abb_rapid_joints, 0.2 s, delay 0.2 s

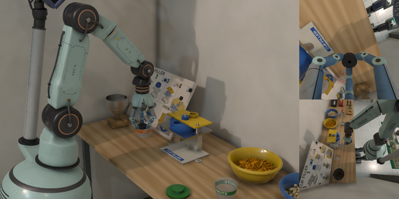R joints -5 -1 128 -1 43 -118, 321 25 908, -1 0 -100, -56 83 0, 34, tips 0 -24 146, 22 13 146, -21 13 146. Torso joints 181. Base. Camera -445 -1299 1584, 49 80 -34, 85 -52 -1
MoveAbsJ [-4.5,-1.1,127.8,-1.5,43.0,-118.5], vmax, fine, tool0;
g_MoveTo 33.5;
Set_thumb [0.0,-24.0,146.0];
Set_index [21.9,12.9,145.6];
Set_middle [-21.4,12.5,145.6];
Set_torso [180.8];
Set_base [0.0,0.0,0.0];

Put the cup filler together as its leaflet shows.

MoveAbsJ [-4.3,-2.9,125.9,-1.3,46.8,-119.6], vmax, fine, tool0;
g_MoveTo 18.7;
Set_thumb [0.0,-13.9,142.2];
Set_index [9.1,5.6,139.8];
Set_middle [-8.8,5.3,139.9];
